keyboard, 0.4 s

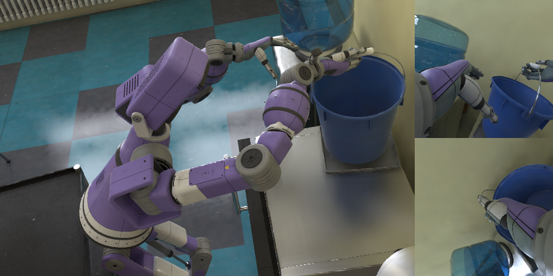R 221 1017 1363, 28 -13 95, 78 60 -15, 0, tips 64 96 80, 23 81 104, 4 84 111, -14 78 106. L 58 1126 1450, 73 51 -45, -65 35 -67, 96, tips 15 12 123, 21 -106 124, 4 -106 125, -13 -107 122. Camera 1457, -12 70 71, 99 17 0

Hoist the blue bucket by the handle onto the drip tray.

R> d12 w26 index 0 0 1
